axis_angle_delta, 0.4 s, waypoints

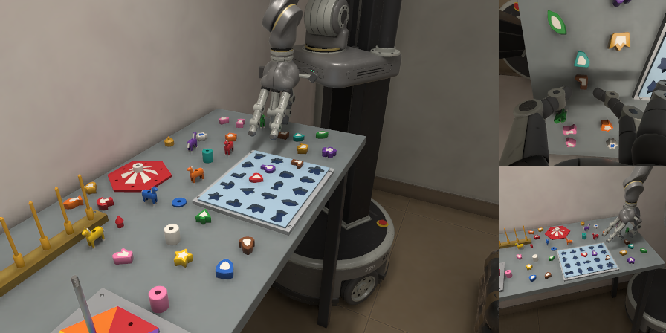R 347 183 851, 0 1 -100, 82 57 0, 38, tips 0 -32 176, 30 124 157, 0 30 178, -30 124 157. Base. Camera 910 1042 1278, -41 -77 -49, -88 48 -2

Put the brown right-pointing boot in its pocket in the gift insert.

position: 0.0 0.3 -0.4; rotation: -0.85 0.09 -0.51 0.3; gripper: 2.6; thumb: 0.0 0.6 0.0; index: 0.0 0.0 0.0; middle: 0.0 -0.6 0.0; ring: 0.0 -0.1 0.0
